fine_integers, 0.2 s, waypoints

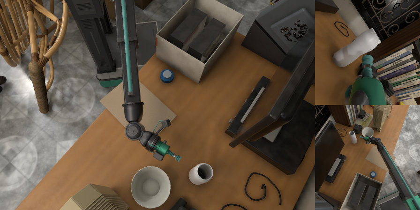R 163 -1002 140, 76 -65 0, -24 -29 92, 40. Camera 67 -1112 975, 5 37 -93, 99 -14 0
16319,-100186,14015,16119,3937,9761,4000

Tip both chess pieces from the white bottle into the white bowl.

18867,-102037,13995,16153,3932,9756,0
